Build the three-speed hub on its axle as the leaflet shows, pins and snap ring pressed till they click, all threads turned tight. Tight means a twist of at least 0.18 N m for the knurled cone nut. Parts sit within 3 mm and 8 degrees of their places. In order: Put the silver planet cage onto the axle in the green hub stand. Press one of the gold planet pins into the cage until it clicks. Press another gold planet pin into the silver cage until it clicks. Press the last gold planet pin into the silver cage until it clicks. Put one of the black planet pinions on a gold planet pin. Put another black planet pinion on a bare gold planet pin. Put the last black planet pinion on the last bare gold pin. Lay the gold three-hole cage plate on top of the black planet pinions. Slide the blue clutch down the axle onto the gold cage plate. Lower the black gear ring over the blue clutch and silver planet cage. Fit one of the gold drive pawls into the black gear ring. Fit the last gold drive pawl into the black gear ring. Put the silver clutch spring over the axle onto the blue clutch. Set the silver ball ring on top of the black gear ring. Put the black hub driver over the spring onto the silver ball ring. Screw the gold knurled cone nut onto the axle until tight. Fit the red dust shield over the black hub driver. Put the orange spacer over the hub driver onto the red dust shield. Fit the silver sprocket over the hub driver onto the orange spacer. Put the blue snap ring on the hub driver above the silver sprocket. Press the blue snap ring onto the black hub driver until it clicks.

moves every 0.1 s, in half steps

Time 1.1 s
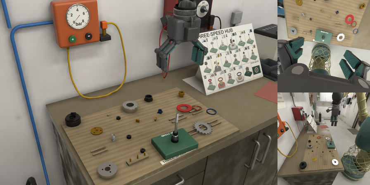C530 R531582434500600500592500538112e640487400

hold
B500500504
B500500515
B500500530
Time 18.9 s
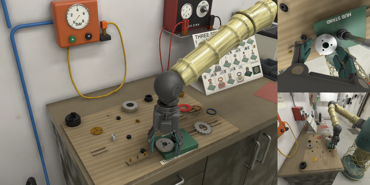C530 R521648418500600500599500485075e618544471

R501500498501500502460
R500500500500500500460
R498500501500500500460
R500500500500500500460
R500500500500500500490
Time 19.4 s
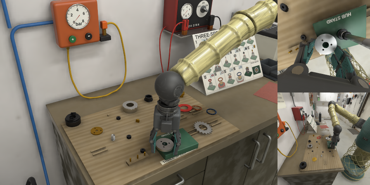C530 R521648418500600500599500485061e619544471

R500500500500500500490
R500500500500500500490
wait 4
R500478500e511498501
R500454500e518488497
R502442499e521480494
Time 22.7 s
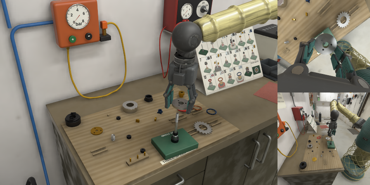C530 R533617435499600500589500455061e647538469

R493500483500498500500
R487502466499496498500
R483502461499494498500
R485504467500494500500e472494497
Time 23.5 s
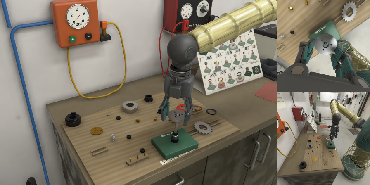C530 R530626427500600500591500459061e638538469

R499564498e482522511
R499552498e484518509
R501536498e489512505
R501526498e493510504
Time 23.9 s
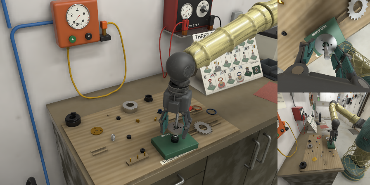C530 R530638427500600499591500459061e635542471

R500522500
R500524500
R500522500
R499520498
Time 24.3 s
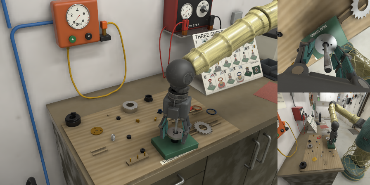C530 R530644427500600499591500459061e633544472

R499512498
hold
hold
hold
R500502500500500500513
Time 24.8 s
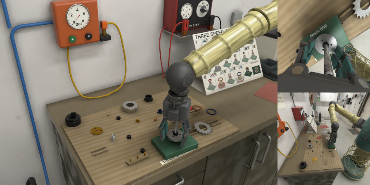C530 R530645427500600500591500459061e633544472

hold
hold
hold
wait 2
R500474500e510496497
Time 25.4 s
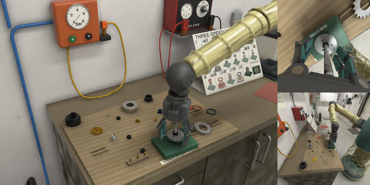C530 R530645427500600500591500459074e633544472

R500446500e517486493
R499426498e522476490
R499418498e521472486
R498420499e519474487
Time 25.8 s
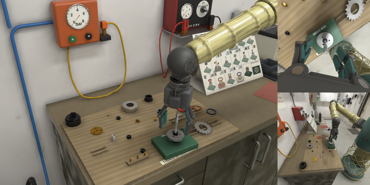C530 R530631427500600500591500459074e637540470

R496426499499500498460e511476487
R484442496499502498460e494476487
R469460492500504500460e474478486
R455480487502504499463e458480489
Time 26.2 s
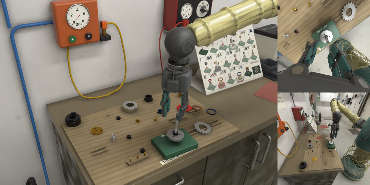C530 R527618426500600499590500457032e637535467

R451500488500506500500
R455532487500506500500
R460560490500506500500e442510499
R462574490e443520505
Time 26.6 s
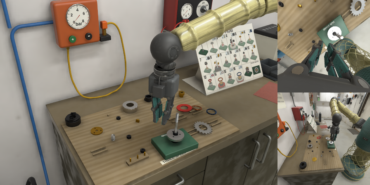C530 R517624424501600500588499453016e624534466

R464574491500504500500e445522504
R471566491501504502500e453520502
R473556493501504502500e459520503
R478550494e463518502
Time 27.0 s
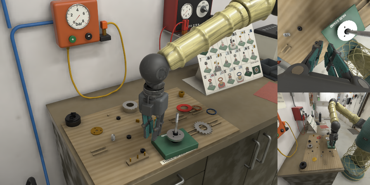C530 R510638422501600500587499451016e613538466

R482546495501502502500e469516500
R488540495e478514502
R493532498e484514502
R498520499
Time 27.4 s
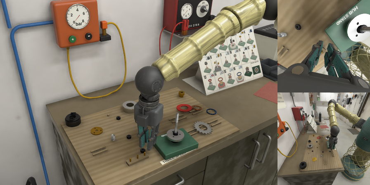C530 R507647422500600500587500450016e607541467

R500510500
hold
hold
hold
hold
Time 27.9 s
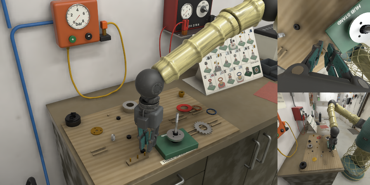C530 R507648422500600500587500450016e607542467

R498500499500494500500
R498502499500486500500
R496506501500480500500
R496506501500478500500
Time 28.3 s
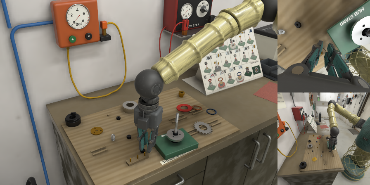C530 R506649422500600500591500458016e606543467

R496504501500482500500
R498506501500486500500e500512506
R499514498
R500520500
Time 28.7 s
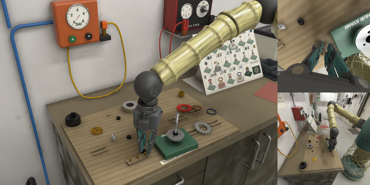C530 R506651422500600500595500468016e606545468

R500514500
hold
hold
R499498498500500500484
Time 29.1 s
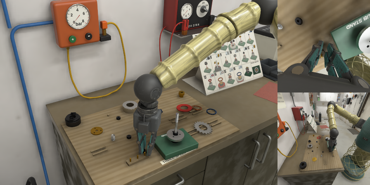C530 R506653422500600500595500468016e605545468

hold
hold
R500500500
hold
hold
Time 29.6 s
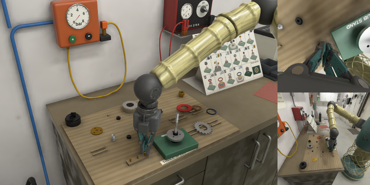C530 R506653422500600500595500468004e605545468

R502478499
R504454501e518484497
R511438503500506500500e532478497
R521432507500512500500e541474497
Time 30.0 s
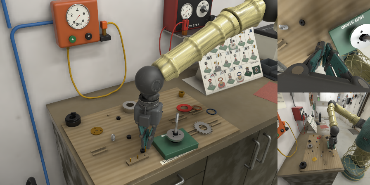C530 R507644422500600500594500466004e609542468

R530424511499516498500e553468496
R534418512499518498500e559466495
R538412510499518498500e562468494
R543408513501518498500e566468492
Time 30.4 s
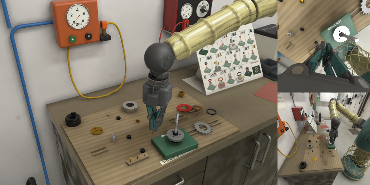C530 R513629425500600500590500456004e622535466

R552416517501522498500e573474493
R562430521499528498500
R571450524499532498500
R573468524499532498500e585500500
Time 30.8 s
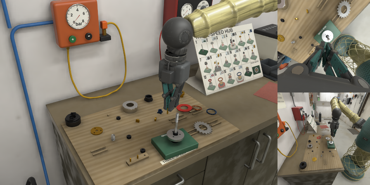C530 R528611429500600500578500438004e640531465

R568486523499534498500e577512502
R562504521501534498500e567514503
R548528516501530498500e547518506
R536548509499526498500e529520509
